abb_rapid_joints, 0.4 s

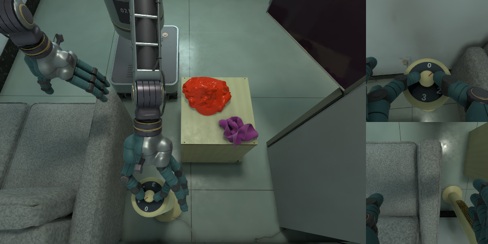R joints -18 46 -19 94 -10 44 -78, 725 -144 842, 0 0 -100, 0 100 0, 202, tips 0 -119 232, 37 116 235, 0 116 235, -37 116 235. L joints -7 70 -22 56 18 10 68, 1133 190 835, 72 -4 -69, -8 -100 -2, 28, tips 0 29 231, 37 -124 232, 0 -27 234, -37 -124 232. Torso joints 18. Camera 1172 302 1550, -39 0 -92, 0 100 1
T_ROB_R: MoveAbsJ [-18.3,45.8,-18.9,93.8,-9.6,43.9,-78.4], vmax, fine, tool0;
T_ROB_R: g_MoveTo 201.7;
T_ROB_R: Set_thumb [0.0,-119.0,232.1];
T_ROB_R: Set_index [36.8,116.4,234.7];
T_ROB_R: Set_middle [0.0,116.4,234.7];
T_ROB_R: Set_ring [-36.8,116.4,234.7];
T_ROB_L: MoveAbsJ [-7.3,69.7,-21.6,56.1,17.9,9.7,67.8], vmax, fine, tool0;
T_ROB_L: g_MoveTo 27.7;
T_ROB_L: Set_thumb [0.0,28.8,230.7];
T_ROB_L: Set_index [36.8,-124.4,232.5];
T_ROB_L: Set_middle [0.0,-27.2,233.8];
T_ROB_L: Set_ring [-36.8,-124.1,231.9];
Set_torso [17.8];

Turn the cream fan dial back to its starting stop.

T_ROB_R: MoveAbsJ [-18.2,45.8,-18.9,93.7,-9.6,43.9,-78.4], vmax, fine, tool0;
T_ROB_L: MoveAbsJ [10.1,69.9,5.8,48.9,11.1,19.8,39.6], vmax, fine, tool0;
T_ROB_L: g_MoveTo 12.8;
T_ROB_L: Set_thumb [0.0,16.8,227.0];
T_ROB_L: Set_index [36.9,-124.6,232.3];
T_ROB_L: Set_middle [0.0,-7.9,226.8];
T_ROB_L: Set_ring [-36.9,-124.1,231.9];
